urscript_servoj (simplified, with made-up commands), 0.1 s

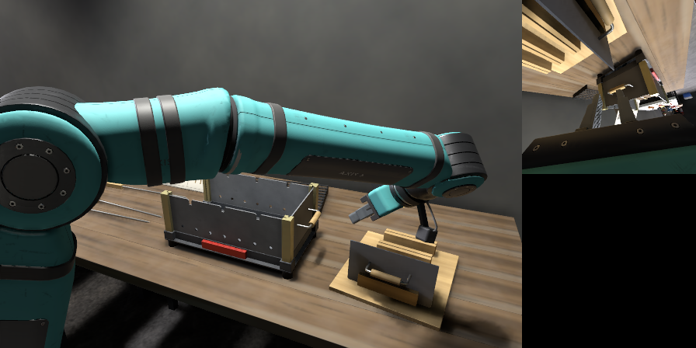R joints 28 14 91 43 89 -111, 742 -188 168, 17 69 -71, -97 23 -1, 26. Base. Camera 117 -477 546, 68 62 -39, 66 -75 -2
servoj([0.4868, 0.2375, 1.5923, 0.7542, 1.5564, -1.9442])
rq_move(194)
set_base([0.000, 0.000, 0.0000])

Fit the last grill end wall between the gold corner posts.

servoj([0.5080, 0.3076, 1.5019, 0.6925, 1.7093, -2.0851])
